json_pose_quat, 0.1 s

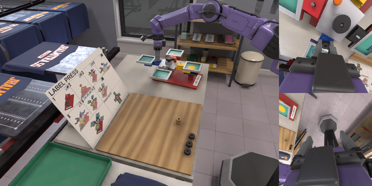R 358 11 389, 0 0 -100, 0 -100 0, 94. L 625 473 118, 0 0 -100, -91 40 0, 25. Base. Camera -416 963 693, 76 -27 -59, -35 -93 -4
{"right": {"position": [0.358, 0.011, 0.389], "rotation": [0.001, -1.000, 0.000, 0.001], "gripper": 0.094}, "left": {"position": [0.625, 0.473, 0.118], "rotation": [0.001, 0.546, -0.838, 0.001], "gripper": 0.025}, "base": [0.000, 0.000, 0.000]}

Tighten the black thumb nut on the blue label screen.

{"left": {"position": [0.625, 0.473, 0.119], "rotation": [0.001, 0.428, -0.904, 0.001], "gripper": 0.000}}
